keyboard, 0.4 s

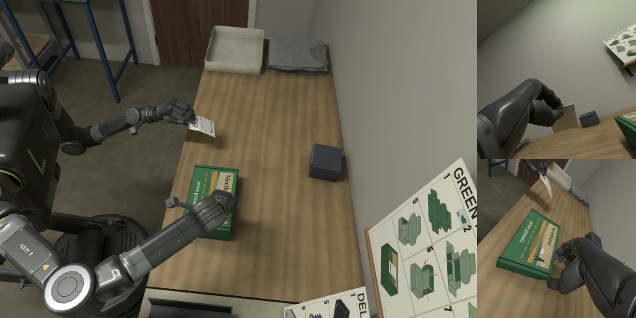R -28 854 460, 0 100 0, 27 0 96, 40, tips 15 19 124, 21 74 125, 4 75 125, -13 75 122, -27 77 109. L -142 845 843, 91 34 -22, -37 93 -8, 0, tips 16 -39 124, 21 -50 125, 4 -52 126, -12 -52 121, -28 -49 109. Base. Camera 1822, 3 78 62, 100 -4 0

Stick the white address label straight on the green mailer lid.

L> d25 f5 s115 e7
